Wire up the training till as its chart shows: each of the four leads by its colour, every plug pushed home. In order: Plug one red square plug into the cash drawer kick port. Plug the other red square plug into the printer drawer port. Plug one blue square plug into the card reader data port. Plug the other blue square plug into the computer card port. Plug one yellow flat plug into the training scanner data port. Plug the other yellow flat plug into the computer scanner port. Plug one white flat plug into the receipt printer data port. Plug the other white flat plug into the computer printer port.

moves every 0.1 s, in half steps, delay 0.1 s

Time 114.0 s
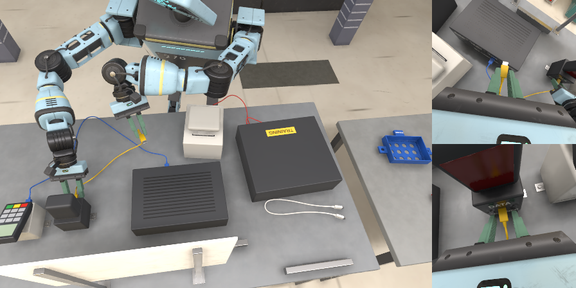C559 R384743341508577436401500487034e359692450 L446700382525582449411500455016e509668415

R504448526501500497500 L498568505504536500500e543500483
R524446523505506485500 L498588505503546501500e549524477
R552446516509512473500 L497596508503552501500e553542475
R581456505513516463500 L497592508500550500500e548546479
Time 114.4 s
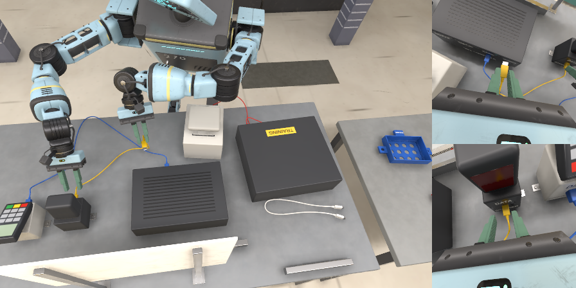C559 R386733346510577437401505489034e355688453 L445714383512583445402500479016e517669412

R602464497519520454466 L498578507498542501500e541548484
R614472490523524448500 L498556505496530501500e526540490
R617474486525524447500 L499534503498518501500
R620474488526524447500e553500454 L499516503498510501500
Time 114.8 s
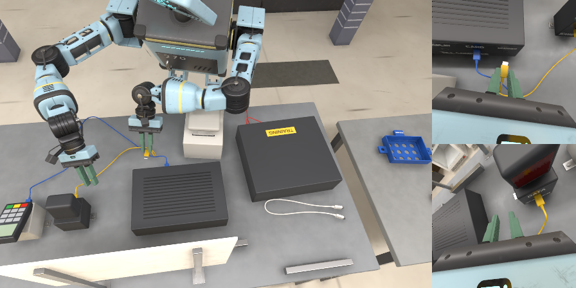C559 R406724346527578444407537507014e361687447 L445731384494582443401500510016e525679408

R618474488529524448500e554498457
R611474487529522452500 L500500500500500500500
R596478488527518459500
R570484492521512470500
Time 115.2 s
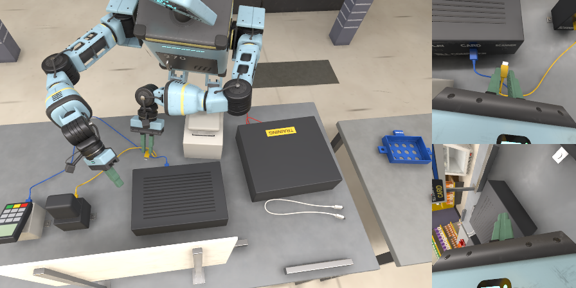C559 R431719343547574452431565532000e373687438 L445733384492582443401500514016e527680408

R543490496512508482500
R519496499505504491500
hold
hold
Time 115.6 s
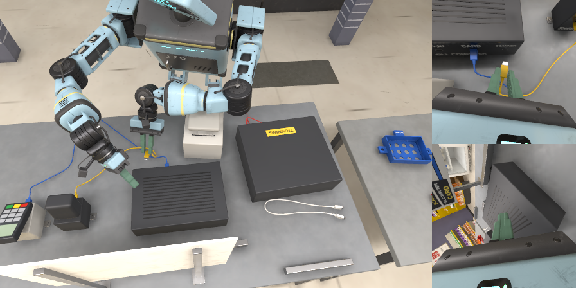C559 R442717342556571457444570544000e379687434 L445733384492582443401500514016e527680408

R499500498
hold
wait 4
L501500497
hold
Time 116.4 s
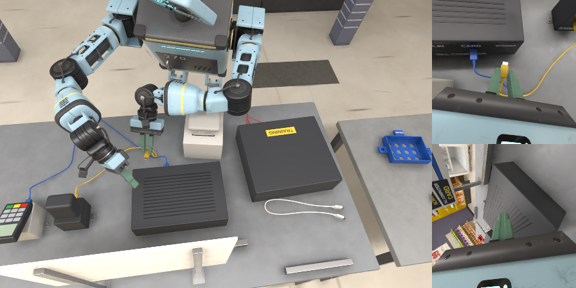C559 R442717341556571457444570544000e379688434 L445733384492582443401500514016e527680408

hold
hold
B500499501
B500494505
B500488511
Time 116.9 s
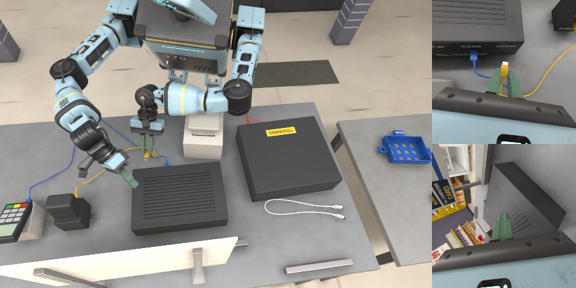C559 R442717341556571457444570544000e379688434 L445733384492582443401500514016e527680408

B499482517
B499476522
L498500501 B499471526
B499468529
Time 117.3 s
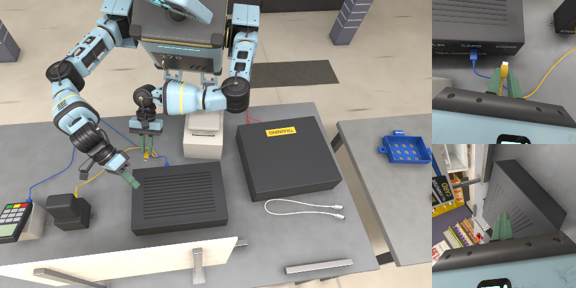C559 R443717341557571459442570541000e376688431 L444733383494582443400500509016e525680411

B499466531
B499465532
B499465532
B500466531
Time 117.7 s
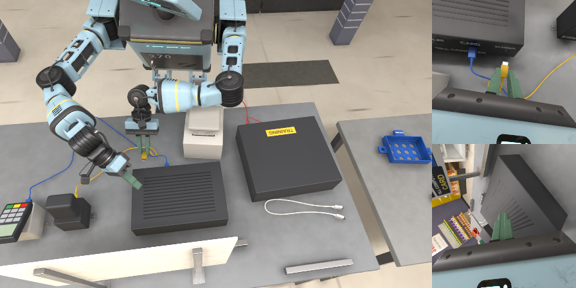C559 R445717340561571465438570535000e370688423 L442733383500582443400500500016e520680418

B500469528
B499473525
B499478521
B499483516
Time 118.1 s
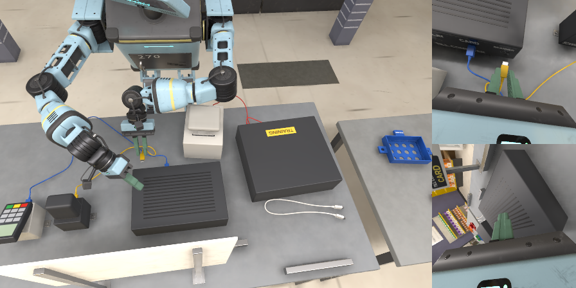C559 R447717339564571470436570530000e365688416 L440733381505582443400500492016e515680423

B500489510
hold
hold
hold
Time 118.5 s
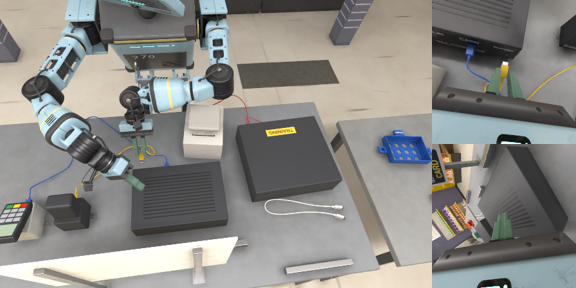C559 R448717339565571472435571528000e364688413 L439733381507582443401500488016e513680425

hold
hold
hold
hold
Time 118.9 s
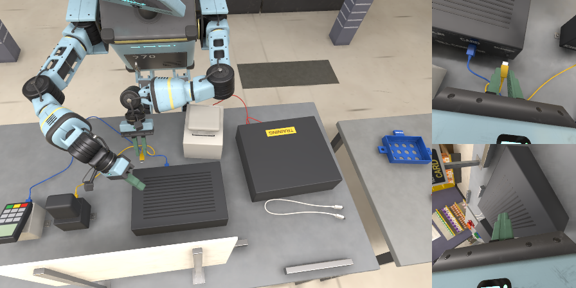C559 R448717339565571472435571528000e364688413 L440733381506582443401500488016e513680425

R498514501 L501500514
R496528501 L499502530
R496536501 L499516541
R498532501 L502530542
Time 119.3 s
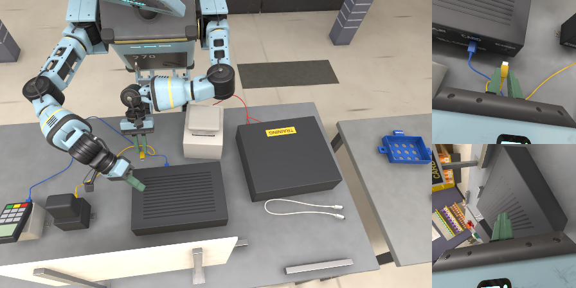C559 R448720339565571472435570528000e363689413 L440733384506582443401500489016e513680425

R500522500 L503536525
L503532501
L500520494
hold
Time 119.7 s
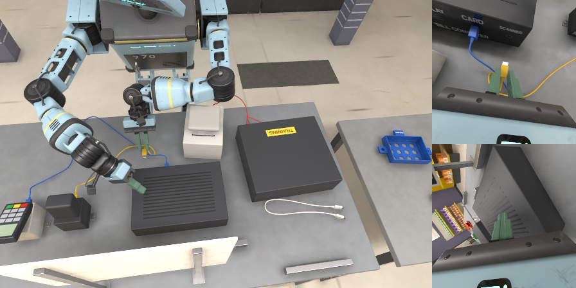C559 R447724339565571472435570528000e363692413 L440739389507582443401500488016e514684425

hold
hold
hold
R502514506 L504498488
R504528511 L506496472
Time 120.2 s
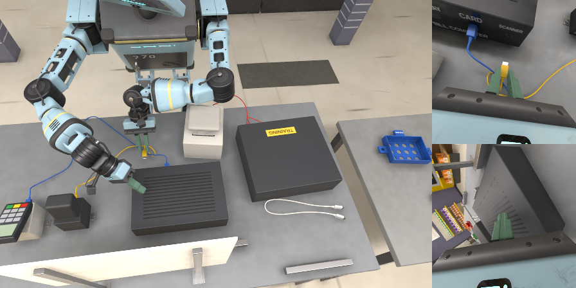C559 R447724339565571472435570528000e363692413 L440740389506582443401500488016e513684425

R504538509 L509496458
R502536506 L511494451
R500534504 L510494453
R499534503500500500500 L508496465
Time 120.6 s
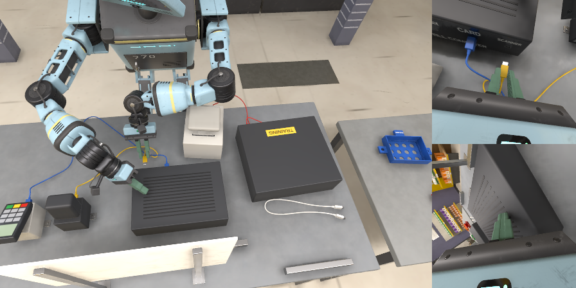C559 R448730341565571472435571528000e362695414 L442739381507582443401500488016e514684425

R499536503 L505500481
hold
L500502496
hold
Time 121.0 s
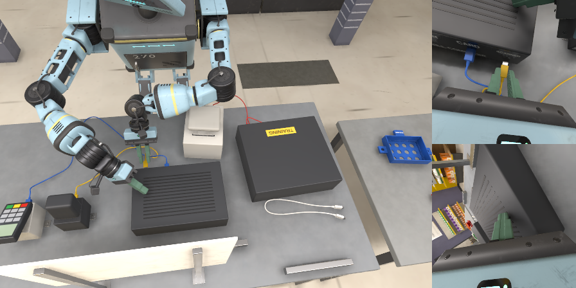C559 R448730341567568470437573526000e361696414 L443739376506582443401500488016e515684425

hold
L500500489502502499500
L502500482
L501500480499502498500
L501502480
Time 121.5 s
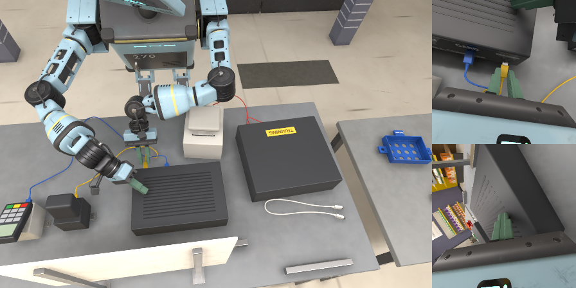C559 R448730341567568470437573526000e361696414 L443739375506582443401500489016e514684425

L503502480
L505500474
L505500464
L508502454
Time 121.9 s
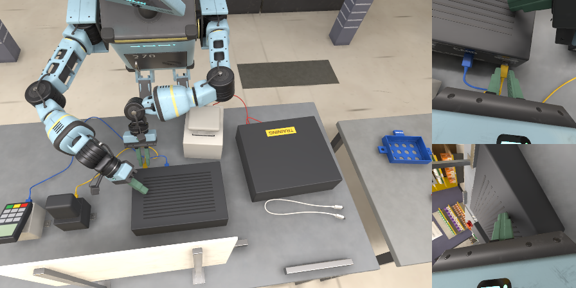C559 R448730341567568470437573526000e361696414 L443739374506583445400501490016e513684425

L509502458
hold
hold
hold
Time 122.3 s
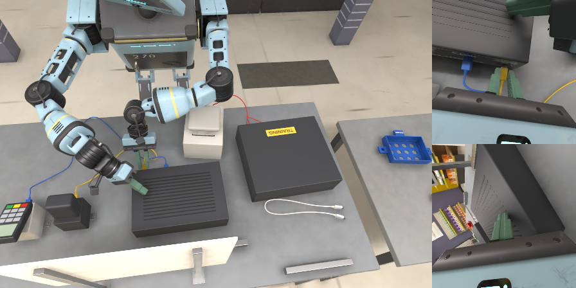C559 R448730340567568469437573526000e361696414 L442738371506584446400501491016e513684425

L509504486
L506504500e504494500
L505504513496498500500
L500502522
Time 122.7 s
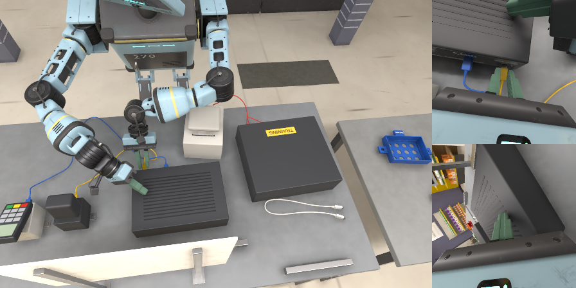C559 R448730340567568469437573526000e361696414 L443739371506582443401501490016e513684425

L498502516
L500502504
hold
hold
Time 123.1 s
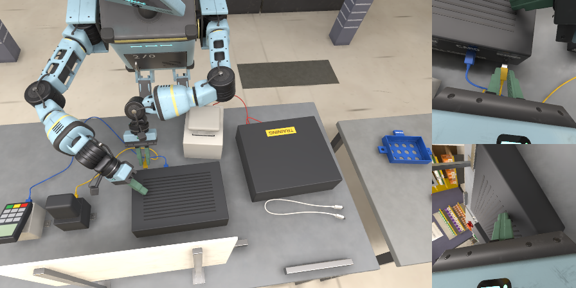C559 R448730340567568470437573526000e361696414 L443739374506582443401500490016e514684425

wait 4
L499502486502498499500
L497500475504498500500
L498500477503498501500
L501500480
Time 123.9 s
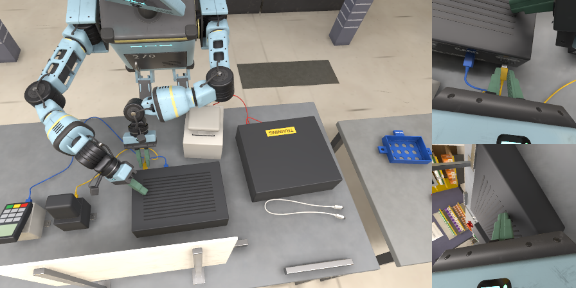C559 R448730340567568469437573526000e361696415 L442739372507583444401501489016e513684425

L502502482
L505502479
L505502470
L506502461
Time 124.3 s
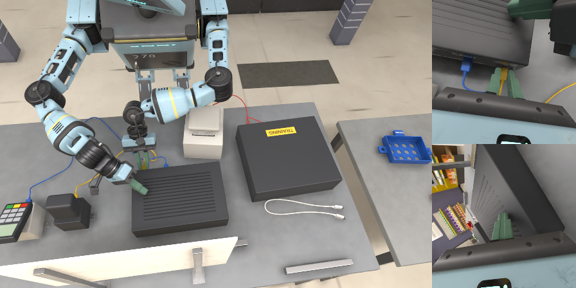C559 R448730340567568469437573526000e361696415 L442739370507584445401500488016e512684425

L509502462
hold
L508502471
hold
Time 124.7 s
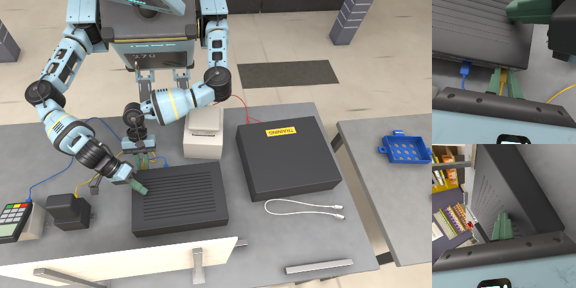C559 R448730340567568469437573526000e361696415 L442738368506585447401500489016e511684425

L508502471
L510502464
L509502458
hold
L510502466
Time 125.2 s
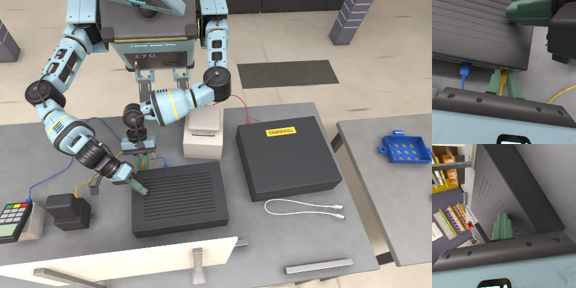C559 R448730340566568469437573526000e361696414 L442739367507585447401500488016e510685425

hold
hold
L507502484
L502500499
L501500502
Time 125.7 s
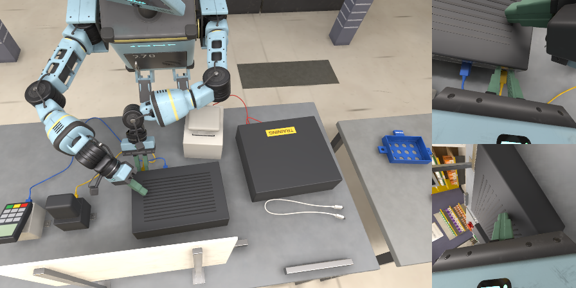C559 R448730340566568468437574526000e361696414 L442739366507584446401500488016e510685425

L501500502
hold
hold
L502502499502500499512
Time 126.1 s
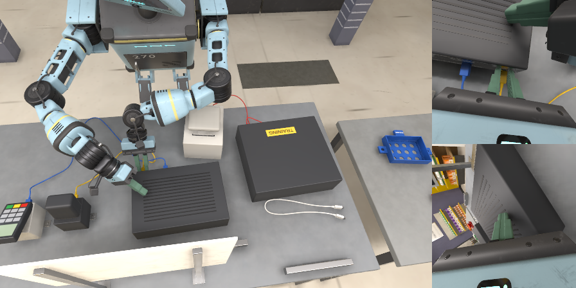C559 R448730340567568469437573526000e361696414 L442739366507583444401500488016e511685425

hold
hold
L500502500
L498506507498494501500
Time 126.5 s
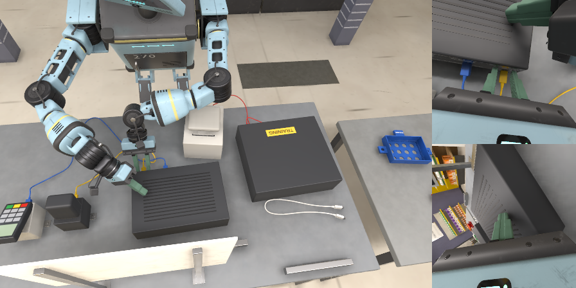C559 R448730340567568469437573526000e361696414 L442739367507583444401501488028e511685425

L498512516498490501500
L497518514
L498520507
L501514502
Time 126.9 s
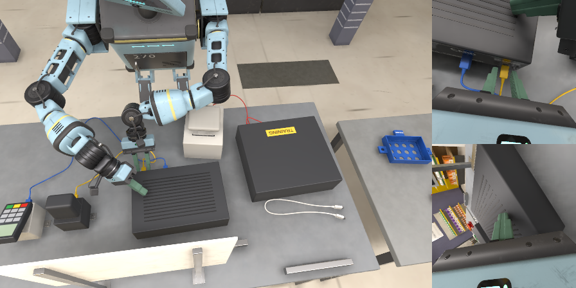C559 R448730340567568469437573526000e361696414 L442741369509582444401500484028e510686425

hold
hold
L499500498500500500472
hold
hold
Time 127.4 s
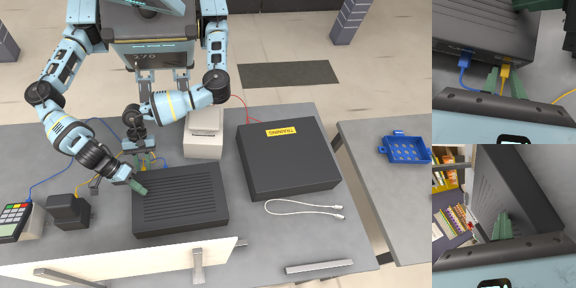C559 R448730340567568469437573526000e361696415 L442742370509582444401500484020e510687425

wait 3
L502502493
L503502486
L505502474
L506502466e496494500
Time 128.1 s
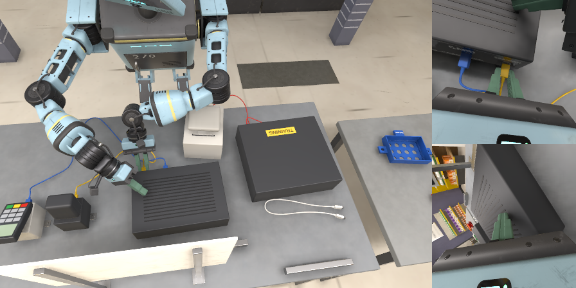C559 R448730340566568469437573526000e361696414 L442742369509583445401500484016e510687425

L507502467
hold
hold
R505538513
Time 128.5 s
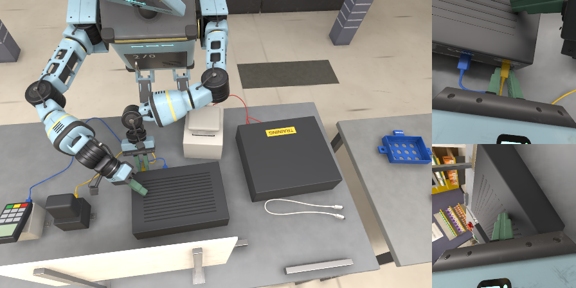C559 R448730340566568468437574526000e361696414 L442742368509584446401501484016e509686425

hold
L508502476
L504502488
L501502502
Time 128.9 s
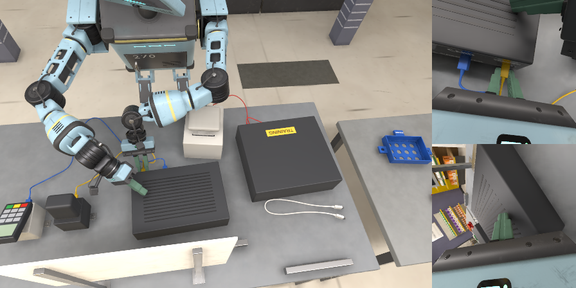C559 R448730340566568468437573526000e361696414 L442742368509583446401500484016e509686425

L500500504
hold
hold
L501500502502500499518
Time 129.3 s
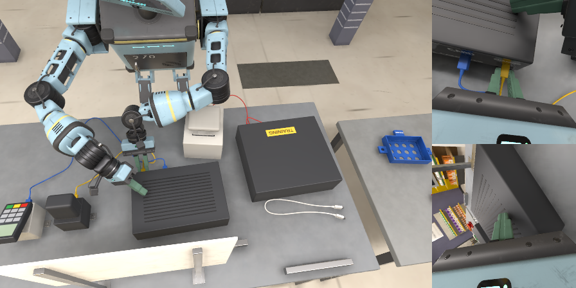C559 R448730340566568469437573527000e360696414 L442742368509582444401500484016e509686425

L502502499
hold
R505534513 L501500497
R505522513 L500488504
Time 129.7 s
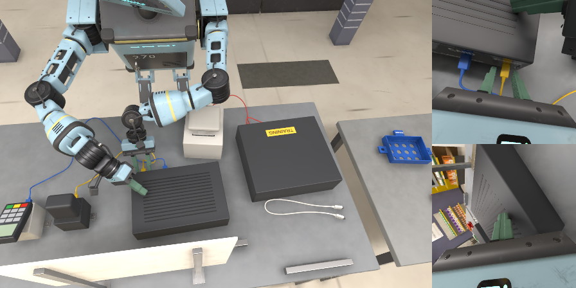C559 R448730340566568469437573526000e361696414 L442742368509583444401500484034e509686425

R505506513 L498470511
R505478513 L497452520
R504448509 L499436526501498502500
R501418502 L517426526505498502500
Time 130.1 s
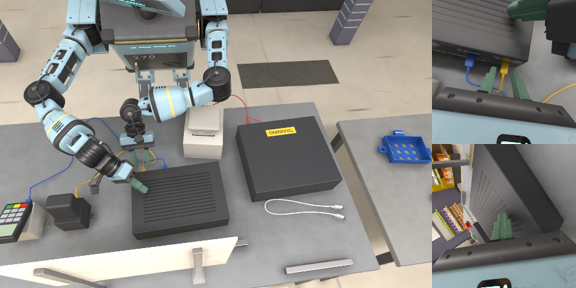C559 R448727341565570471435571528000e361694414 L441735371509583444401500484034e510683425

R500416500 L538420521511500502500
R500434500 L568424514520500503500
R500458500 L594432508530500505500e579462516
R499480498 L614456505534500506500
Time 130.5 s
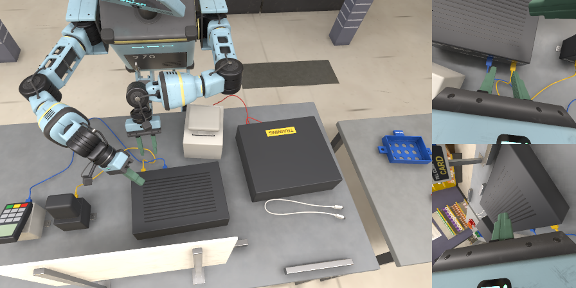C559 R448711342565571472435571528000e362686413 L452718376508588454401500484034e519674426

L624478505537500507500
L629502505539500506500
L627516506539498506500
L617538508536498505500
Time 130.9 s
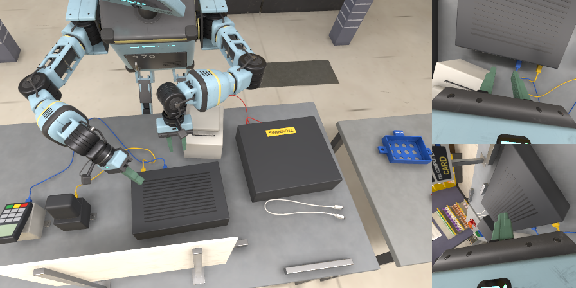C559 R448710341565571472435571528000e362685413 L479714377503598479401499484034e538673431

L601554506529500504500e546530519
L570562503520500503500e531528514
L537562503511500502500e518528508
L514556503
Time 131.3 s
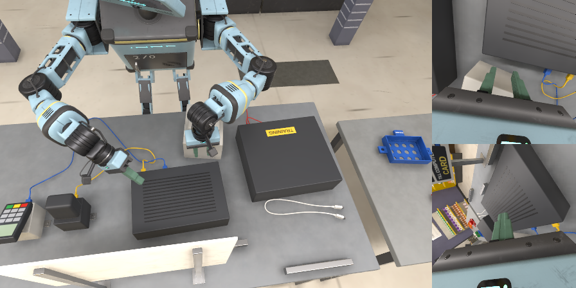C559 R448710341565571472435571528000e362685413 L497725377500600499401499483034e549679435

L504550500502500499500
L500542500
L500534500
L500520500
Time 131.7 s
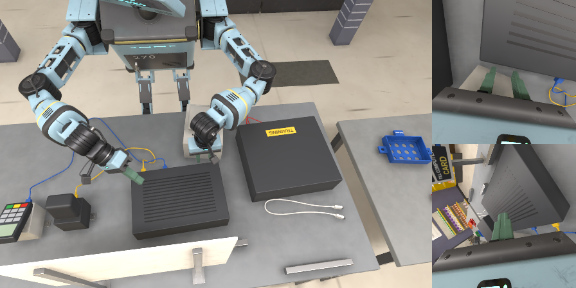C559 R448710341565571472435571528000e362685413 L498736378500600500401500484034e550685436

hold
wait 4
L499498503
hold
hold
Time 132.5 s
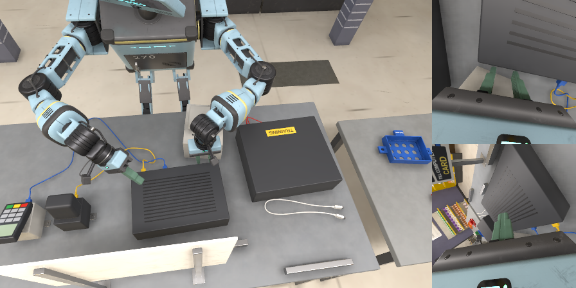C559 R448710341565571472435571528000e362685413 L498737378500600500401500483034e550686436

hold
L502500489
L505500479
L505500470
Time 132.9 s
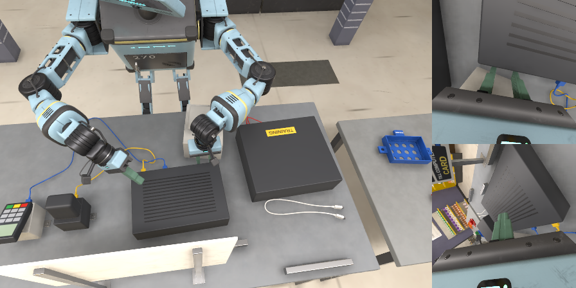C559 R448710341565571472435571528000e362685413 L498737376500600500401500484034e550686436

L506500466
L507500457
L507500452
L506500455
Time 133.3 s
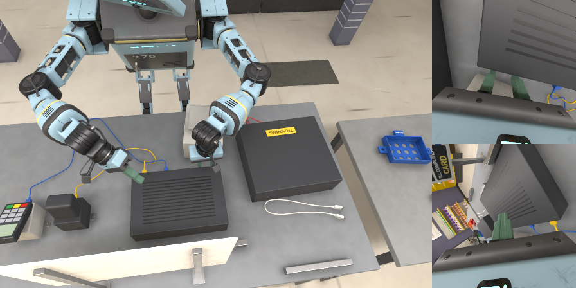C559 R448709342565570472435571528000e362685413 L500737370500600501401500484033e545686433

L503500464
L501500476
hold
hold
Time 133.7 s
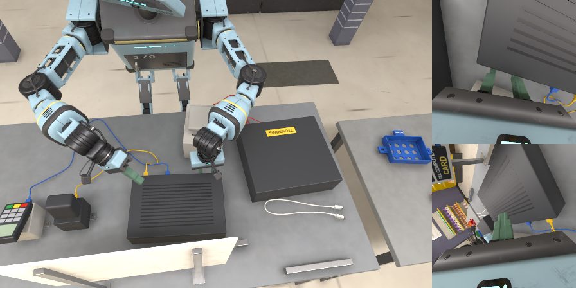C559 R448710342565571472435571528000e362685413 L501737365500600501401500484033e541686431

hold
R501494514496500501500 L497500499
R502484533491500504500 L496500506
R501468562483498507500 L495500510e511492506
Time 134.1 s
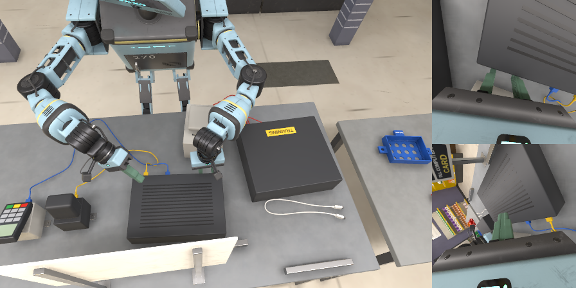C559 R448709344565570470435571526000e361685413 L501737365500600500401500484034e541686431

R502454587477496511534 L496496512
R504444604473496513500 L499482509
R503444613471496514500e456446524 L500470504
R504442614469496514500e470440522 L502450499500498500500
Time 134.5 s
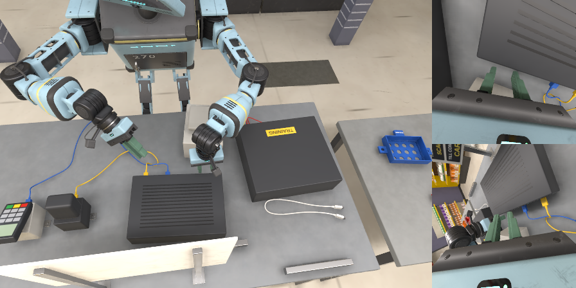C559 R449699362560569459429569512023e350678417 L500735367500600500401500484034e543684432

R503442613470496516500 L506438500500494500492
R503446606472498515500 L529436504500472500500
R504448597475498514500 L555440504500448500500
R505462573483498511500 L576460507500428500500e538476521
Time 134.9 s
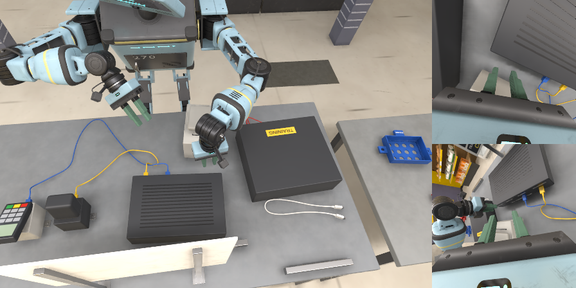C559 R450686386553564445422562496034e345666422 L504722368500600500405500469026e544679433

R503476546488498509500 L586472507500416500500
R501490519 L591482507500412500500
L591488507500414500500
R500500500 L586488507500418500500
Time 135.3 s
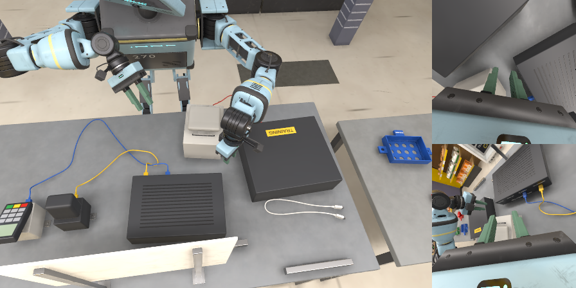C559 R451681395551563441419557491034e347659423 L523716369500600500440500420026e553676438

L578490506500426500500e531490524
R500500500 L558492505500444500500
L536494503500464500500
L515496500
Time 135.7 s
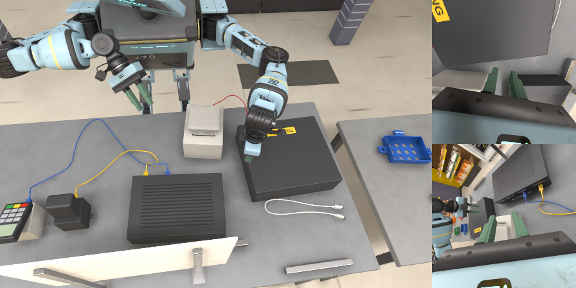C559 R451681395551563441419557491034e347660423 L537714370499600500484500401026e560675443

L506500500501496497500
hold
hold
hold
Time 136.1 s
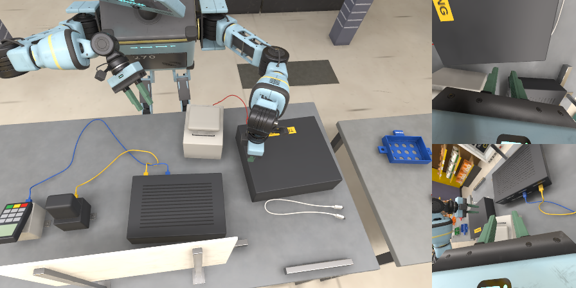C559 R451681395551563441419557491034e347660423 L539714370500600500489500401026e560674443

B501502500
B503506500
B506510500
L502502499 B508514500
B510518500
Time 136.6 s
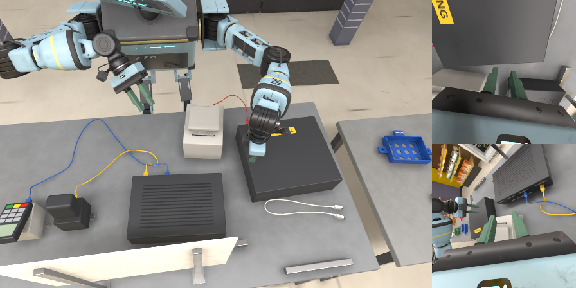C559 R453681394551563441419557491034e350660422 L541714369500600500488500401026e562674442

B511521500
B513524500
B515527500
B517530500
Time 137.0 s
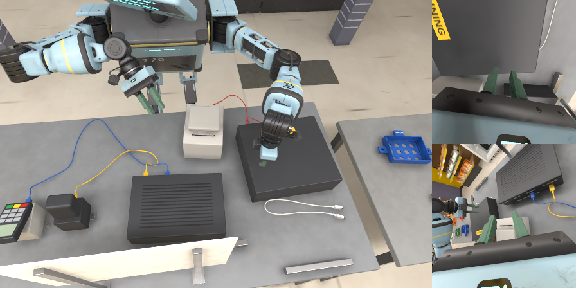C559 R462681390551563441419557491034e359660418 L550714366500600500488500401026e571674439

B518533500
B519535500
B520536500
B521537500
